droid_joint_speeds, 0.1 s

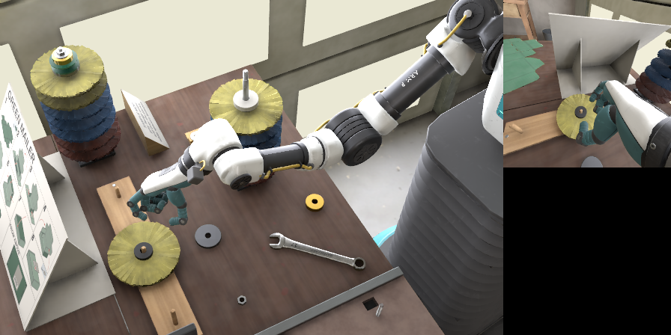R joints 51 5 68 -5 -68 51, 729 -287 128, 34 32 -88, 72 -69 3, 28, tips 16 17 107, 16 77 108, 6 43 75, -10 40 66, -22 39 60. Torso joints 271. Base. Camera 942 383 1242, -32 -49 -81, -83 55 0

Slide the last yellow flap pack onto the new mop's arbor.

[0.30, -0.03, -1.10, -0.18, 0.84, 0.28, 0.71, 0.000, 0.000, 0.000, 0.000, 0.000, 0.000, 0.000, 0.000, 0.000, 0.000, 0.000, 0.000, 0.000, 0.000, 0.000, 0.000, 0.000, 0.000, 0.00]
